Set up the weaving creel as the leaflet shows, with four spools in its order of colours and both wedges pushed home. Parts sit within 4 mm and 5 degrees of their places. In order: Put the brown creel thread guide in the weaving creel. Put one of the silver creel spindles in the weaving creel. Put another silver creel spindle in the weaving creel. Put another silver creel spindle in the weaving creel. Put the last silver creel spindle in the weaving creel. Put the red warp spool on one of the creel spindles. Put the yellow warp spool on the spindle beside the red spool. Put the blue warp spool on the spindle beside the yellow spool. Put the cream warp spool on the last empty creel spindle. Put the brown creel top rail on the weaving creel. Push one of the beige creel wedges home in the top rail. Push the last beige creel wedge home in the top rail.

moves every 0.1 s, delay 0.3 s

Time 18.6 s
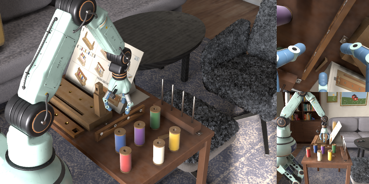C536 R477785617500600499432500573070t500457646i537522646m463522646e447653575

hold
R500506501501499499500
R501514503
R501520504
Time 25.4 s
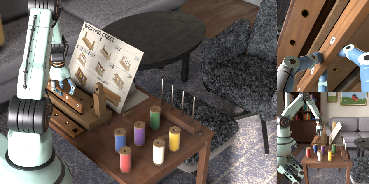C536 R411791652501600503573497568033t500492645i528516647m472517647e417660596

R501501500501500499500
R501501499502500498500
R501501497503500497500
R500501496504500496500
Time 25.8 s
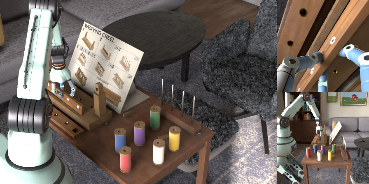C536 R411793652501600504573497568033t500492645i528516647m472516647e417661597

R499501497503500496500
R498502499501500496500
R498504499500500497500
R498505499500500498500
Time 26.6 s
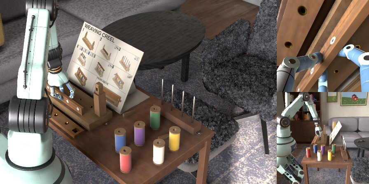C536 R411795651510599509572486568033t500491646i528516647m472516647e414661597

R500501500t500492500i509505500m491505500
Rt500492498i510506500m490506500
Rt500492498i511506500m489506500
Rt500492500i508505500m492505500
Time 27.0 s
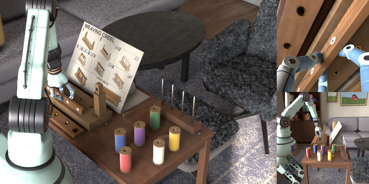C536 R410796651511599509572486568033t500491645i528516647m472516647e414662598

Rt500495502i502502500m498501500
Rt500497503i499500500m501500500
Rm502499500
hold
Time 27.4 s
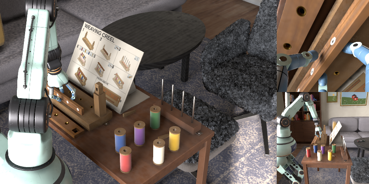C536 R410796651511599509572486568057t500481644i539522647m461523647e414662598

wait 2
R500492500t500498500i489494499m511494499
R500483500
R500472500i489494500m511494500
R500462500500498501500i490494500m510494500
R503454500499494501500t500502499i498499499m502499499
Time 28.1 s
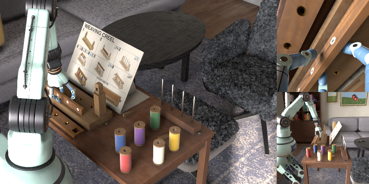C536 R410796651511599509572486568056t500479647i538522647m462522647e414661598

R507451499498491500500t500509497i490494496m510494496
R515451500498491500500t500499500i496497500m504497500
R524454500498490501500t500497501i498499501m502499501
R533462499498489501500i500500502m500500502
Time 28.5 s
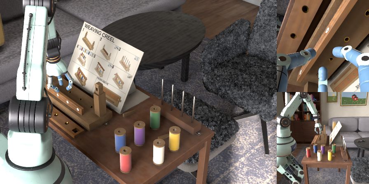C536 R411779651510599509569486571036t500478646i524514647m476514646e415652588

R540471498498487500500t500504499i495497498m504497498
R546481498498486500500t500500501i499500500m499500500
R550488498498486500500t500499500m500500501
R553492498498487500500i502501501
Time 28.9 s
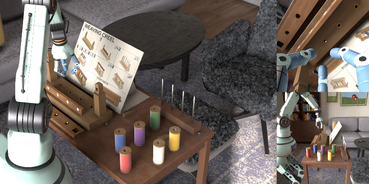C536 R421759651508599508558489581031t500478646i521512646m480512646e419644576

R554496497498489500500
R553497497499490500500
R553497497499489500500
R553497497499489500500
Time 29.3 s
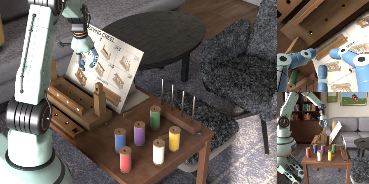C536 R443753650505600507540492591029t500478646i519511646m480511647e426644573

R554497497499490500500
R553497497498490500500
R554497498499490499500
R553497498499490499500
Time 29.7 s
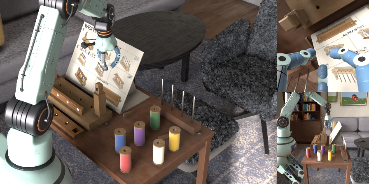C536 R466751649503600506524494597029t500477646i519511646m480511647e435647575

R553497497499490500500
R554497497499490500500
R553498497499490499500
R549504498498488499500
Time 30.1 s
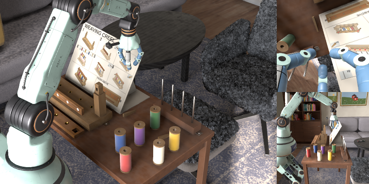C536 R490750648502600504509496600029t500477646i519511646m480511647e445654578

R543513498498487500500
R532526498499489500500
R520533499499492500500
R509529500499494499500
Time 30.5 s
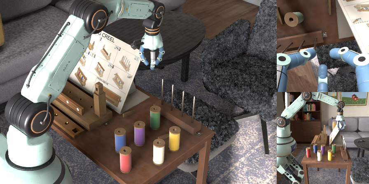C536 R513749646501600502492498600029t500477646i519511646m480511647e457665582

R502520500500497499500
R499510500
hold
R500500500
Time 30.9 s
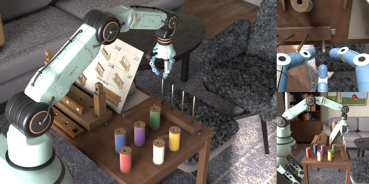C536 R523761646500600499479501598029t500477646i519511646m480511647e465676585

hold
R500501500
R500506501500499500500
R499513502
R499520502
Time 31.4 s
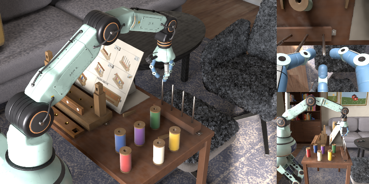C536 R523764646500600500478500598029t500477646i519511646m480511647e465676585

R500526501
R500526500
R500524500
R500517500
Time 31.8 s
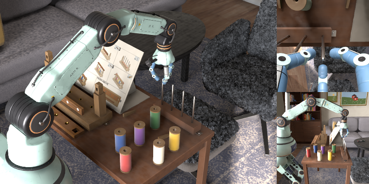C536 R522769646500600500477500597029t500477646i519511646m480511647e466678587

R500511500
hold
hold
R500500500
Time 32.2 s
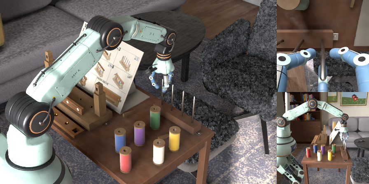C536 R523779647500600500477500597029t500477646i519511646m480511647e468683588

hold
Rt500509501i494496501m507496500
Rt500508502m506496501
Rt500509501i494496501m506496501
Rt500509499i493496500m507496500
